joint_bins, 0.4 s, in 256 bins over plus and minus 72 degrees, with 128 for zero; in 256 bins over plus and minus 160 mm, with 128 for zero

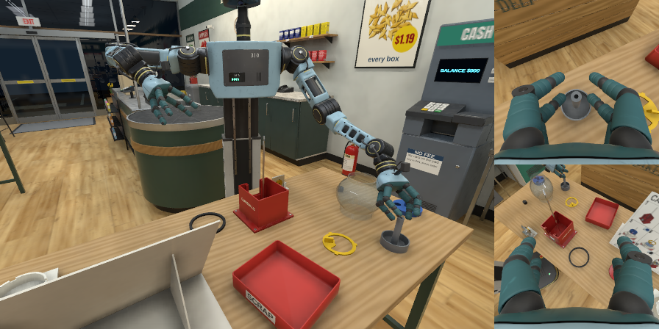R joints 55 99 -58 124 125 -48 43, 430 -259 390, 36 63 -68, 87 -50 0, 112, tips 19 -66 131, 19 66 131, -19 66 131, -19 -66 131. L joints 30 20 -6 48 -133 31 -123, 687 367 118, 78 -9 -61, -12 -99 0, 34, tips 19 25 131, 19 -25 131, -19 -25 131, -19 25 131. Torso joints 805. Base. Camera 1190 -167 519, -91 14 -38, 16 99 -1

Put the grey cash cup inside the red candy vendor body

128 128 128 128 128 128 128 255 128 128 128 128 128 128 128 128 128 128 128 128 129 128 128 126 129 127 127 20 128 119 127 128 138 127 128 138 127 128 118 127 128 128 128 128
